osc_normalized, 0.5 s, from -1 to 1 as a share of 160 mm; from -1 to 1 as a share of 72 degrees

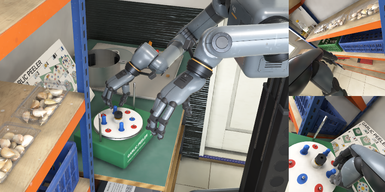R 551 -21 133, 9 2 -100, 95 29 9, 23, tips 17 27 123, 25 67 125, 6 67 125, -13 40 66. L 428 431 384, 0 -1 -100, -87 -50 1, 96, tips 17 13 122, 29 -106 123, 6 -107 125, -18 -107 121. Base. Camera 593 1201 958, -10 -83 -54, -99 10 3

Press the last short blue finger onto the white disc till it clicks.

[0.042, -0.481, 0.498, 0.003, 0.008, -0.305, 0.51, 0.000, 0.000, 0.000, 0.000, 0.000, 0.000, 0.000, 0.000, 0.000, 0.000, 0.000, 0.000, 0.000, 0.000, 0.000, 0.000, 0.000, 0.000, -1.00, 0.000, 0.000, 0.000, 0.000, 0.000, 0.000, 0.000, 0.000, 0.000, 0.000, 0.000, 0.000, 0.000, 0.000, 0.000]
